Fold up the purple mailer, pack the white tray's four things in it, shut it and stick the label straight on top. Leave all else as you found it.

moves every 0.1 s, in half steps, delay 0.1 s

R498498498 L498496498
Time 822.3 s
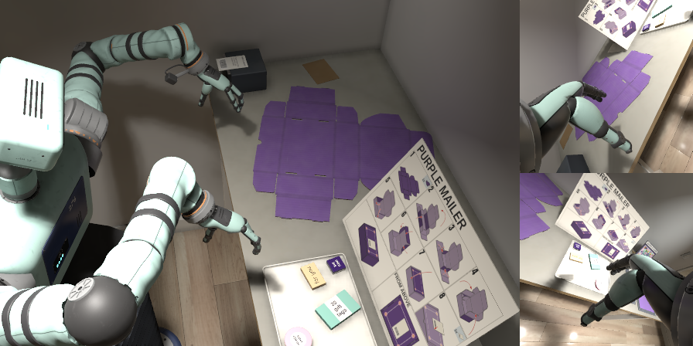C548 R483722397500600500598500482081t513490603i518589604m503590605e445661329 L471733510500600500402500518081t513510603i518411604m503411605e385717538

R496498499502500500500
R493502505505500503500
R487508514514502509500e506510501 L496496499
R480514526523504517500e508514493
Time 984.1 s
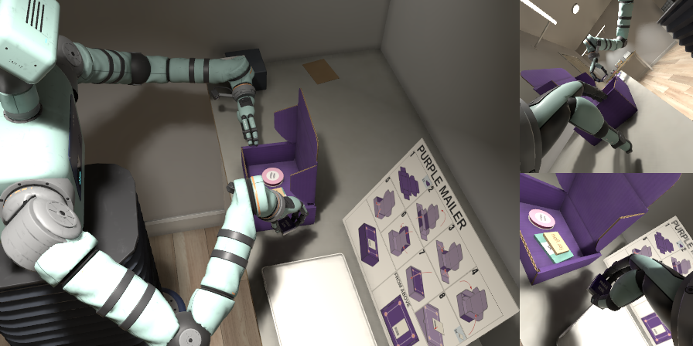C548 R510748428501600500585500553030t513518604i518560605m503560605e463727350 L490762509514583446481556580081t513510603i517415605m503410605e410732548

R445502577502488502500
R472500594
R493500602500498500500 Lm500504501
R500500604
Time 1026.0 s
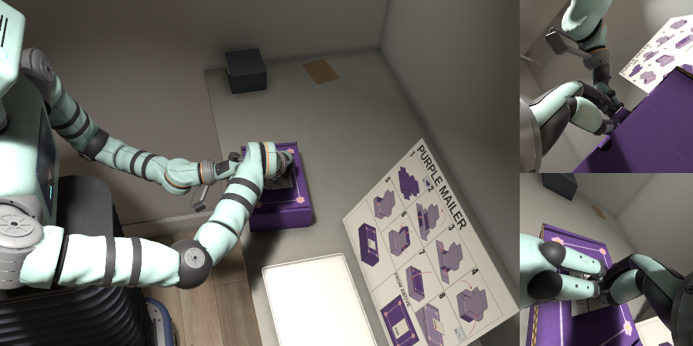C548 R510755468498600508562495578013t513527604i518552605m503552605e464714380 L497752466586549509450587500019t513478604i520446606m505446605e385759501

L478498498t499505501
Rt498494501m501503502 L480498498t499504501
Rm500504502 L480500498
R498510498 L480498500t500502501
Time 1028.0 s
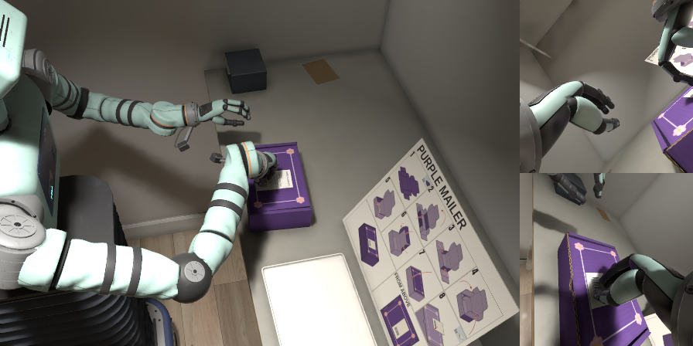C548 R500754467498600508562495578014t513526604i518552605m504553605e463717375 L487738503586550509450587500017t512476604i520446606m505446605e371748530

hold
hold
hold
hold
L499498496
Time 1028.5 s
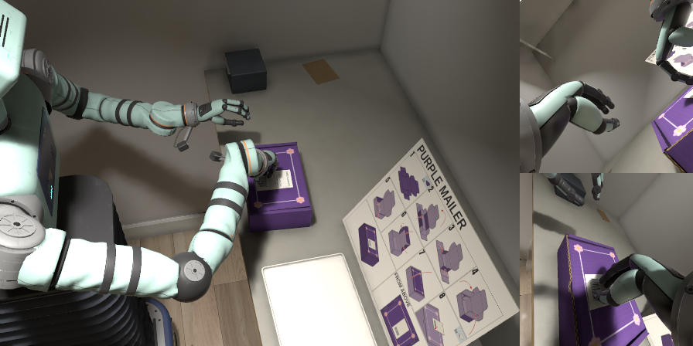C548 R499753467498600508562495578014t513526604i518552605m504553605e463716375 L486738503586550509450587500017t512476604i520446606m505446605e371748530

L499498496
hold
hold
R499472494t500494500i500507500m500506500 L498488502t500506500i500494500m500494500
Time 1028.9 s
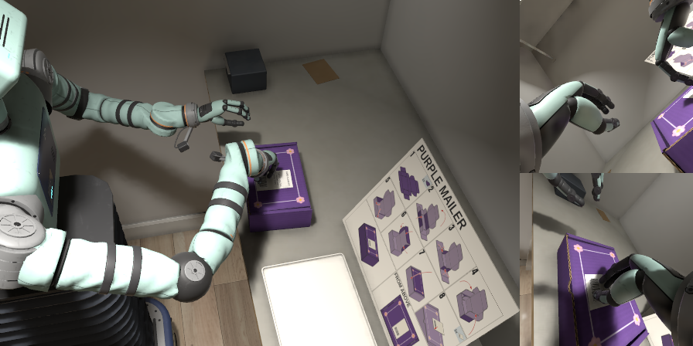C548 R499753467498600508562495578014t513526604i518552605m504553605e463716375 L486738503586550509450587500017t512476604i520446606m505446605e371748530

R500448488502502498500t500488500i500512500m500511500 L495480507t500511500i500489500m500489500
R510444461507506495500t500484500i500516500m500515500 L492478509t500515500i500486500m500486500
R517446434510512490500m500512500 L493478507
R519450420512514488500m500507500 L493478507
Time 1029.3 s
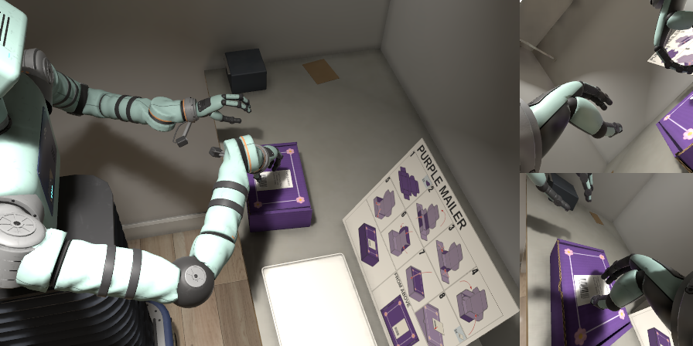C548 R502742459503599513566489575042t513512604i518567605m503567605e465713366 L485734505586550509450587500043t512489605i520433606m505432605e371746533

R520452418512514488500 L495478507
R522452419512514488500 L495486503
R521456425512514488500
R513474454
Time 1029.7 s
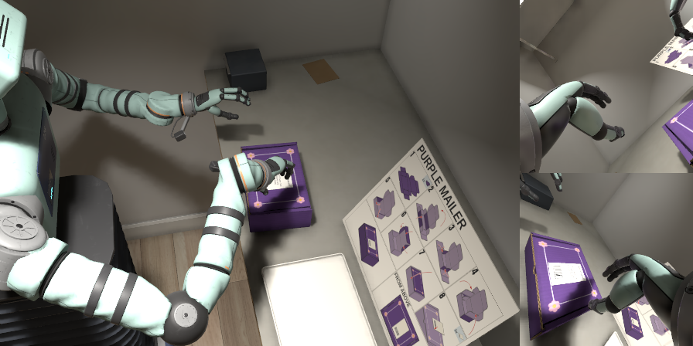C548 R507733444512597521571477567048t513509604i518569605m503570605e463713353 L485732506586550509450587500048t512491604i520431606m505431605e370744535

R503490486502502498500
hold
R498498502
hold
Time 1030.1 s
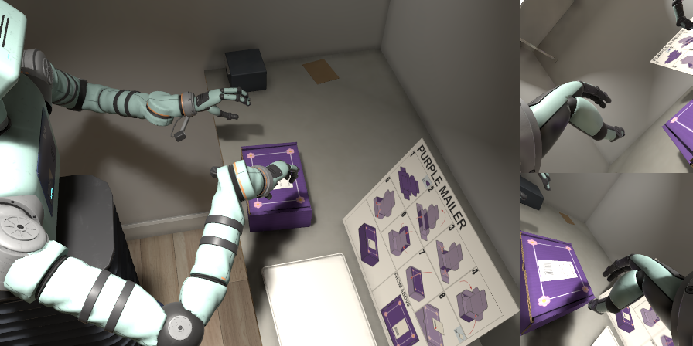C548 R508731440514596523572474564048t513509604i518569605m503570605e462713347 L485732506586550509450587500048t512491604i520431606m505431605e370744535

hold
L498496500
L496494499
hold
L498496500
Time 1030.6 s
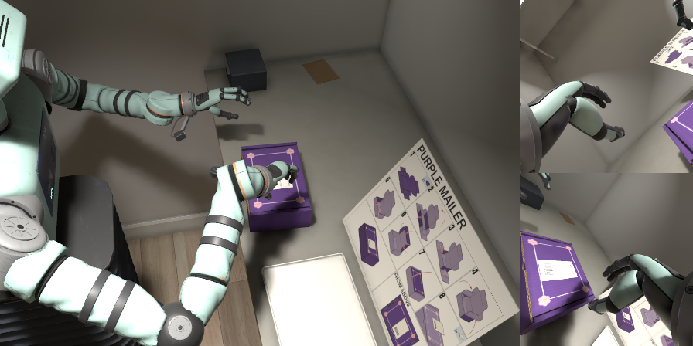C548 R508731440514596522572474564048t513509604i518569605m503570605e462713347 L485731506586550509450587500048t512491604i520431606m505431605e370744535

hold
hold
R499516524490500508500
R503534549480502519500
R503540560475502522500
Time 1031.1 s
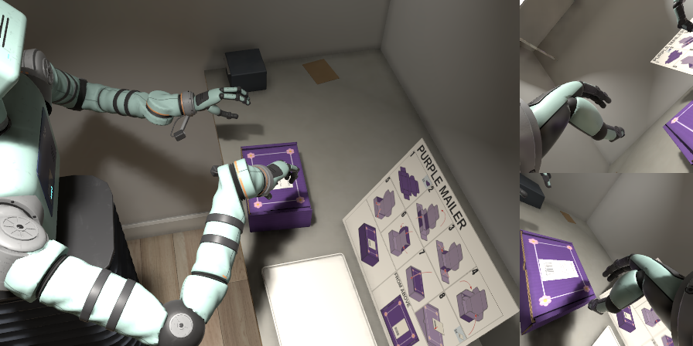C548 R508734444510598518573481565048t513509604i518569605m503570605e464711355 L485731506586550510450587500048t512491604i520431606m505431605e370744535

R502540562475500522500
R503542560475500522500 L498498500
R502544553478500520500
R500548533487500514500
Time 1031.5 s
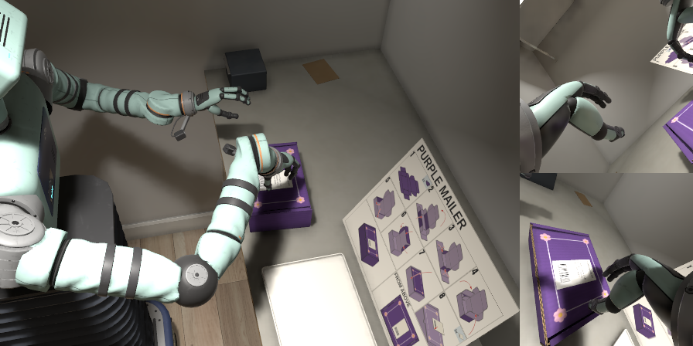C548 R508744457492600498575507566048t513509604i518569605m503570605e467707376 L485732506586550509450587500048t512491604i520431606m505431605e370744535

R498550512
R498538500500500500500 L499496496500500500500
R499522496
R499510496
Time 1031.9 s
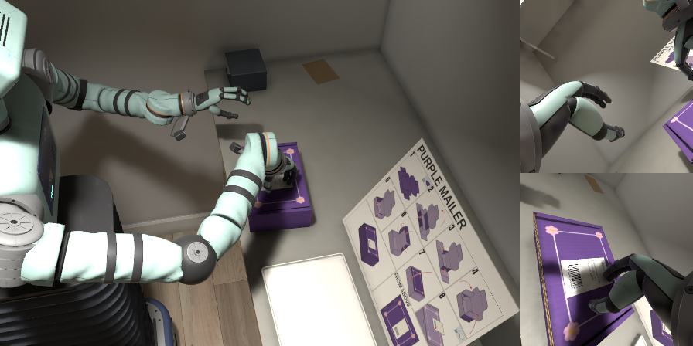C548 R508753460488599494574513566048t513509604i518569605m504570605e465710380 L485732506586550509450587500048t512491604i520431606m505431605e370744535

R497508495
hold
hold
hold
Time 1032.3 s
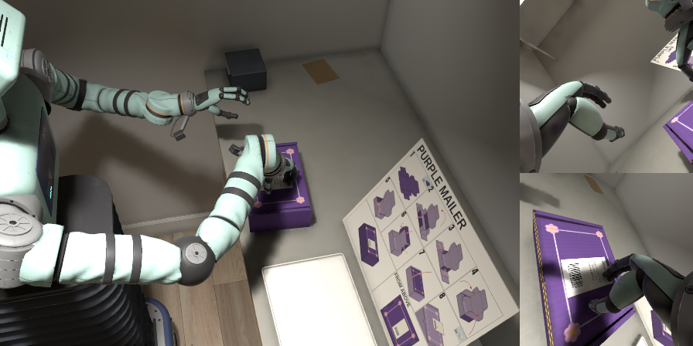C548 R508754460489599495574511566048t513509604i518569605m503569604e465711380 L485731506586550509450587500048t512491604i520431606m505431605e370744535

L498496498
R499504496m500501502
R499484496
R497460493500500500500
R496440477507500493500
R494436456515500485500m500499499
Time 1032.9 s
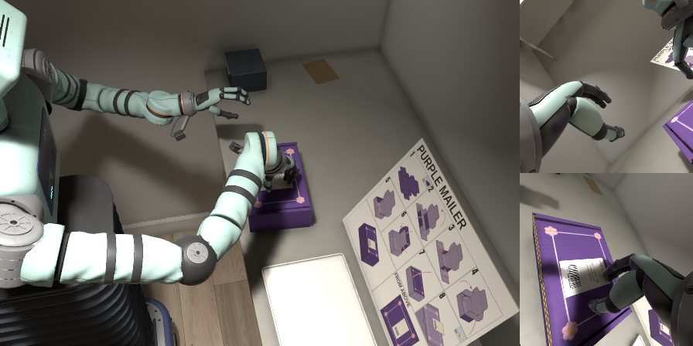C548 R509749459490599496574510566048t513509604i518570605m504570606e466708376 L485732506586550509450587500048t512491604i520431606m505431605e370744535

R491440439522500480500
R493444431527500477500
R493446431527500477500
R494452436525500478500
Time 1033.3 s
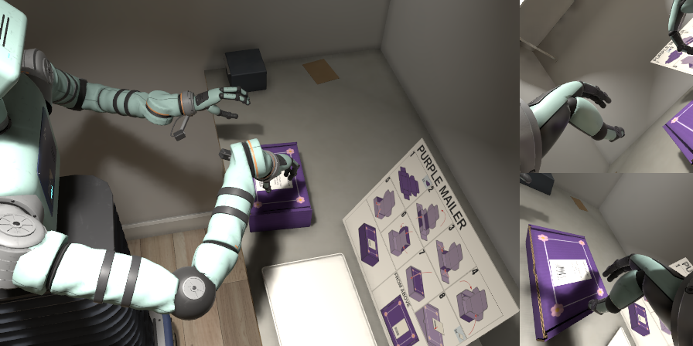C548 R508736447506599513574487566048t513509604i518570605m504569605e464711355 L484731506586550509450587500048t512491604i520431606m505431605e370744535

R495470460515500485500
R496488487
hold
hold
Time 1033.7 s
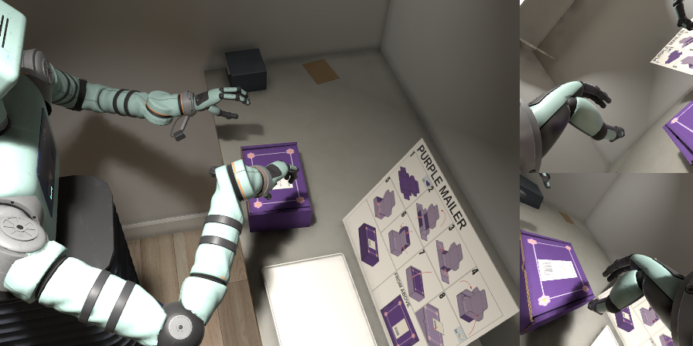C548 R508731440515596522572474564048t513509604i518570605m504569605e462712348 L485731506586550509450587500048t512491604i520431606m505431605e370744535

hold
R490514522490500508500
R483534546478500518500
R481542557473500521500
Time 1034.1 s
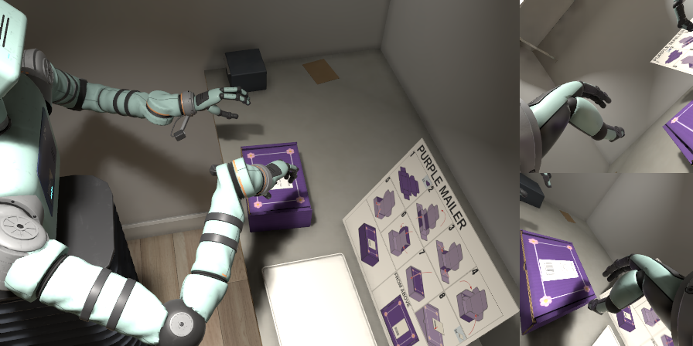C548 R506734444510598517573481565048t513509604i518570605m504569605e464711354 L485731506586550510450587500048t512491604i520431606m505431605e370744535

R480542559473500521500
R481542557474500519500
R482544550476500518500
R486550530486500511500
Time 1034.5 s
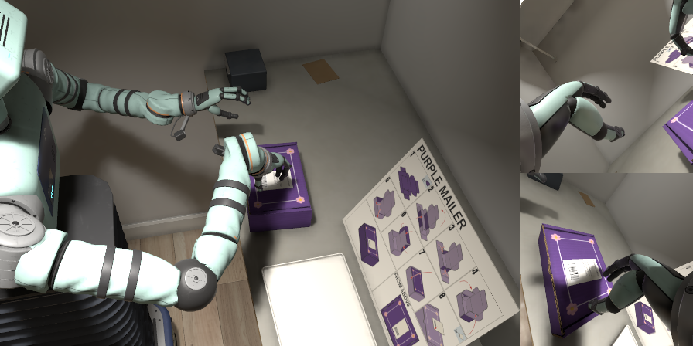C548 R503743455496600499575503567048t513509604i518570605m504569605e467709369 L485731506586550509450587500048t512491604i520431606m505431605e370744535

R492552511495500505500
R498538502
R498522498
R498510498
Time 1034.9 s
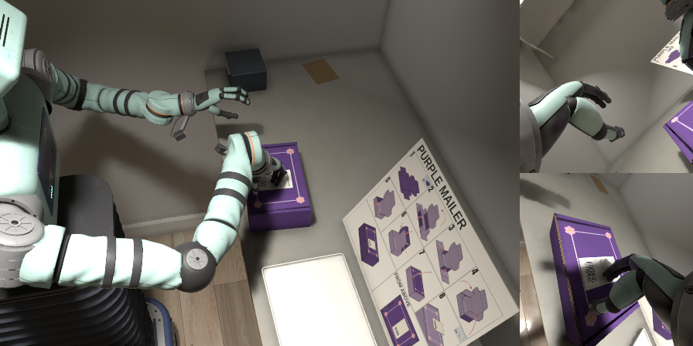C548 R501754459490599492574513566048t513509604i518570605m504569605e465711377 L485731506586550509450587500048t512491604i520431606m505431605e370744535

R496506497
R496496497
R496488497m500501501
R485484495
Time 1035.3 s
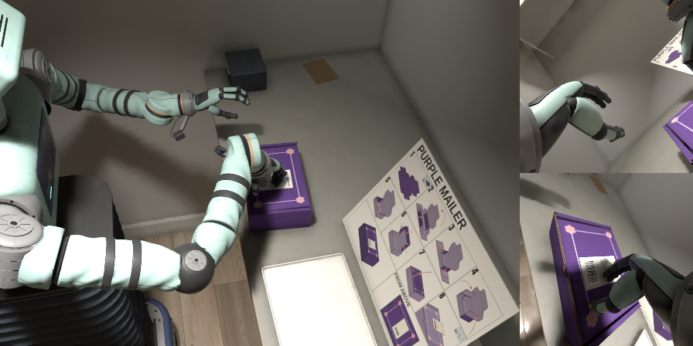C548 R501754459491599492574512566048t513509604i518570605m503569605e465712376 L485732506586550509450587500048t512491604i520431606m505431605e370744535

R471486494
R463496493
R465506493
R478514496
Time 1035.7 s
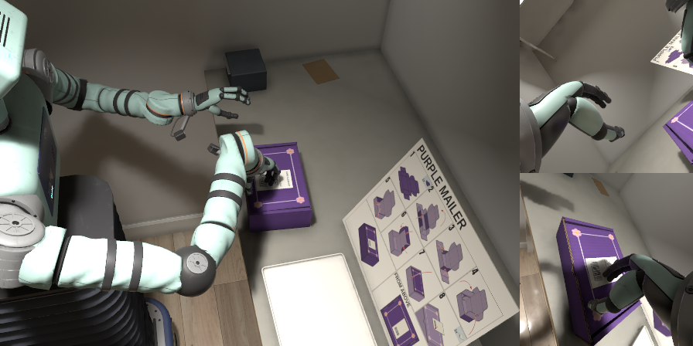C548 R495753458491599492574512566048t513509604i518570605m503570606e465713374 L484731506586550509450587500048t512491604i520431606m505431605e370744535

R492516498
R498510498
hold
R498508498498500502500
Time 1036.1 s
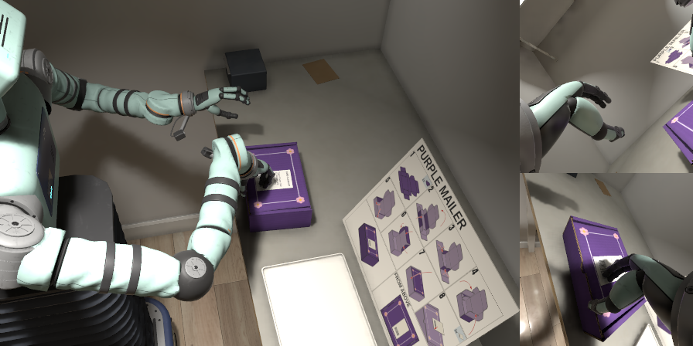C548 R493754458491599493574511566048t513509604i518569605m503569605e465714373 L484731506586550509450587500048t512491604i520431606m505431605e370744535

hold
hold
R499488496m501501501
R499468496i500501501
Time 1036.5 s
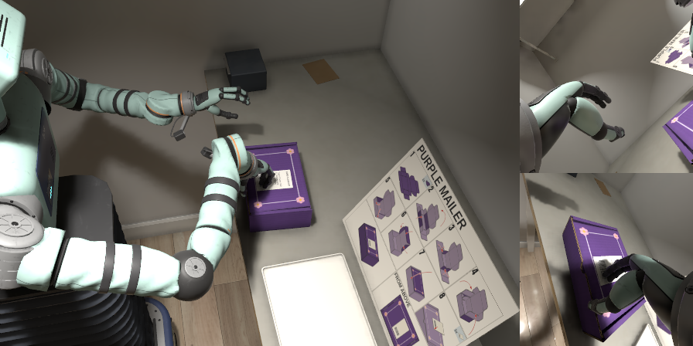C548 R493754458492599492574511566048t513509604i518569605m503569605e465713374 L484731506586550509450587500048t512491604i520431606m505431605e370744535

R502452490502500498500
R504446478507500495500
R508446459514500489500
R515450442521500484500i500500499m499500499
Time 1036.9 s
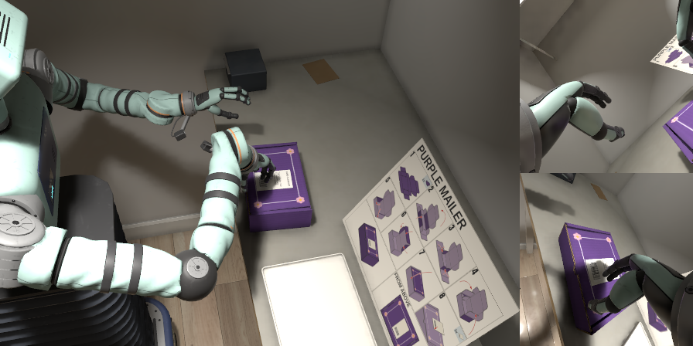C548 R495745455494600496574507566048t513509604i518570606m504570606e466710367 L485731506586550509450587500048t512491604i520431606m505431605e370744535

R519452434524500482500
R521452433524500480500
R521452435524500480500
R517456442522500482500
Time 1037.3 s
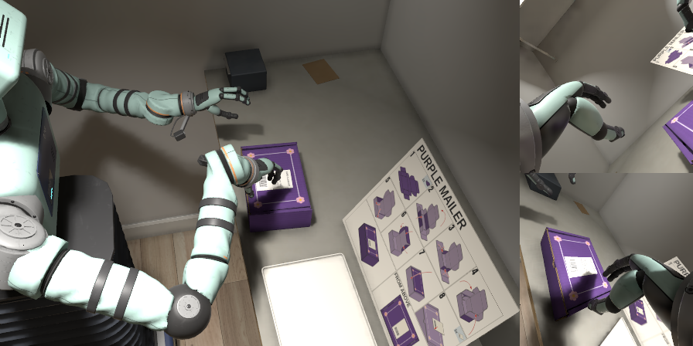C548 R499736444507599512574487566048t513509604i518570605m503570605e464711352 L485731506586550509450587500048t512491604i520431606m505431605e370744535

R509474463514500490500
R503490486505500497500
hold
R498498502
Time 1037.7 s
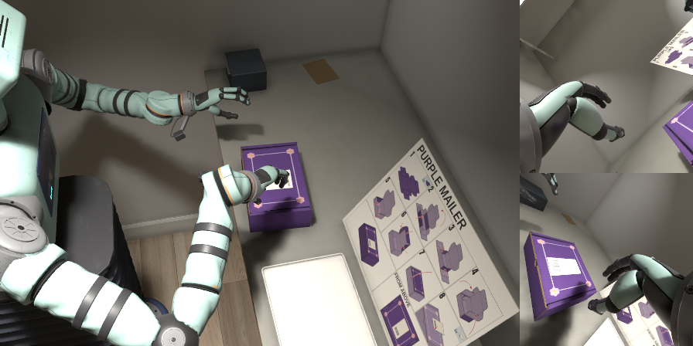C548 R502730436515596522572474564048t513509604i518570605m503570605e460712342 L485731506586550509450587500048t512491604i520431606m505431605e370744535

hold
hold
hold
hold
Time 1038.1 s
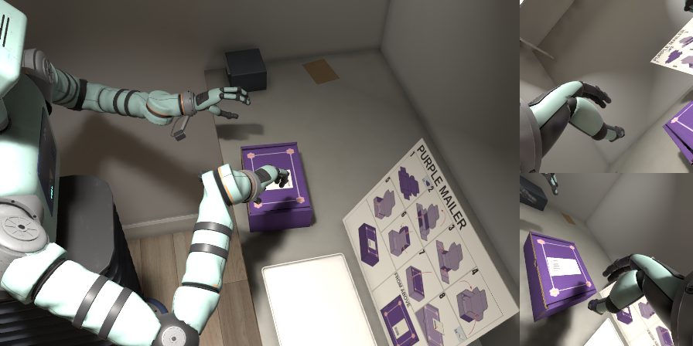C548 R502730436515596522572474564048t513509604i518570605m503570605e460712342 L485731506586550509450587500048t512491604i520431606m505431605e370744535

R498498500
hold
hold
hold
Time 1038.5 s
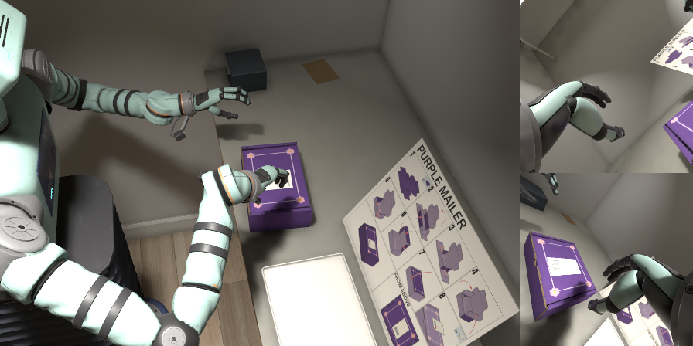C548 R502730436515596522572474564048t513509604i518570605m503570605e460712342 L485731506586550509450587500048t512491604i520431606m505431605e370744535

hold
hold
hold
hold
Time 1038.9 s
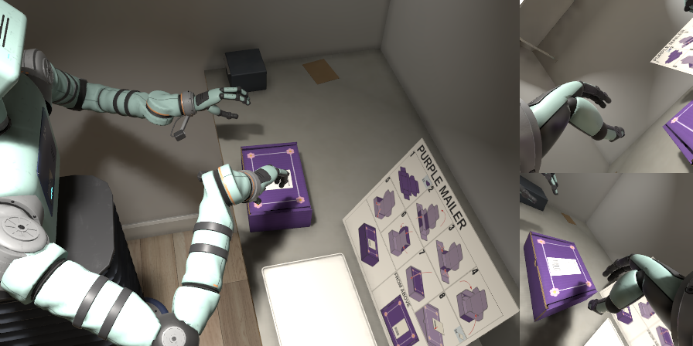C548 R502730436515596522572474564048t513509604i518570605m503570605e460712342 L485731506586550509450587500048t512491604i520431606m505431605e370744535

done
